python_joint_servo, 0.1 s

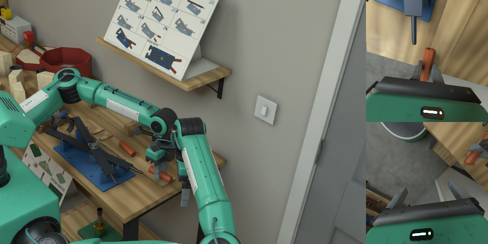R joints 111 52 -85 110 -69 106 -78, 501 -252 958, -1 1 -100, 64 77 0, 110. L joints 110 6 -98 83 110 -87 -6, 567 -82 878, 1 0 -100, 99 16 0, 25. Torso joints 404. Base. Camera -256 -941 1830, 62 58 -53, 72 -69 8
right.servo_j([1.945, 0.909, -1.478, 1.922, -1.204, 1.845, -1.368])
right.gripper.move(0.110)
left.servo_j([1.922, 0.105, -1.706, 1.442, 1.922, -1.517, -0.101])
left.gripper.move(0.025)
torso.move(0.404)
base.move(0.000, 0.000, 0.000)

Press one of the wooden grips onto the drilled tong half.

right.servo_j([1.945, 0.908, -1.479, 1.922, -1.204, 1.844, -1.367])
left.servo_j([1.934, 0.077, -1.700, 1.468, 1.934, -1.510, 0.033])
left.gripper.move(0.015)
